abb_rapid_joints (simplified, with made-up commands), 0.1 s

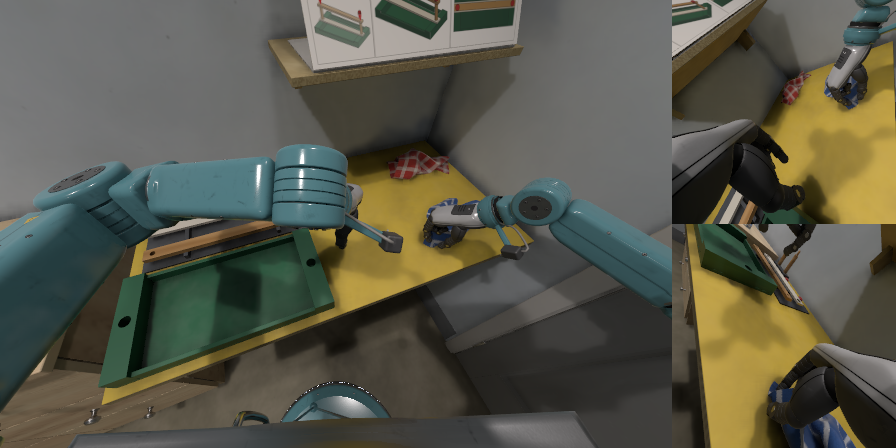R joints 40 61 -36 112 75 -59 -19, 484 -260 15, 1 0 -100, 61 79 1, 7, tips 15 30 125, 16 60 125, 6 44 74. L joints 88 13 -77 123 46 -102 81, 430 -30 140, 0 0 -100, -96 29 0, 23, tips 15 -20 124, 15 -74 126, 6 -44 74. Torso joints 214. Base. Head -2 52. Camera 183 -2 480, 62 -2 -79, -4 -100 0
T_ROB_R: MoveAbsJ [39.8,61.0,-36.2,111.7,75.5,-58.8,-18.7], v10, fine, tool0;
T_ROB_R: g_MoveTo 7.0;
T_ROB_R: Set_thumb [14.8,30.0,124.6];
T_ROB_R: Set_index [15.5,60.4,125.1];
T_ROB_R: Set_middle [6.3,43.5,74.2];
T_ROB_L: MoveAbsJ [88.4,13.0,-77.3,122.8,45.6,-102.1,81.1], v10, fine, tool0;
T_ROB_L: g_MoveTo 23.3;
T_ROB_L: Set_thumb [15.3,-20.3,124.1];
T_ROB_L: Set_index [15.1,-73.6,125.6];
T_ROB_L: Set_middle [6.0,-43.6,73.9];
Set_torso [214.0];
Set_base [0.0,0.0,0.0];
Set_head [-2.0,52.0];

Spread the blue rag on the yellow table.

T_ROB_R: MoveAbsJ [39.9,60.3,-36.7,111.0,75.0,-58.9,-18.9], v30, fine, tool0;
T_ROB_R: g_MoveTo 0.0;
T_ROB_R: Set_thumb [14.8,36.0,124.6];
T_ROB_R: Set_index [15.5,56.4,126.1];
T_ROB_R: Set_middle [6.2,43.6,73.7];
T_ROB_L: MoveAbsJ [88.4,13.0,-77.3,122.6,45.7,-102.1,81.0], v10, fine, tool0;
T_ROB_L: Set_thumb [14.8,-20.2,124.9];
T_ROB_L: Set_index [15.6,-72.9,125.0];
T_ROB_L: Set_middle [6.0,-43.6,74.0];
Set_base [-0.3,0.2,0.0];
Set_head [-2.0,51.9];
